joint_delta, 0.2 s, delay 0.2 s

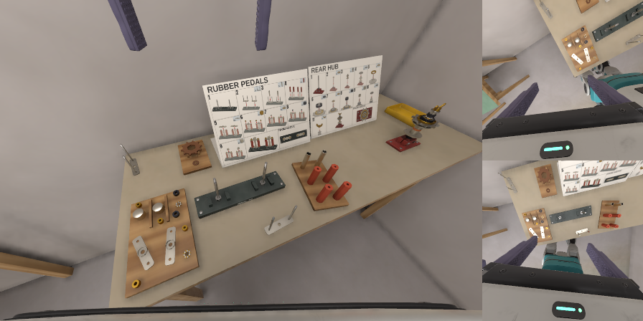R joints 154 -8 -122 55 -18 104 -127, 370 43 457, 0 0 -100, 0 -100 0, 128. L joints 23 134 13 107 144 -109 22, 245 367 415, 0 0 -100, 0 -100 0, 128. Torso joints 380. Base. Head -1 48. Camera 149 -1 497, 67 -1 -75, -2 -100 0

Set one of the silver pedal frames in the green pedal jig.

R504605529655448443525500 L429469511502450550439468 B500500500
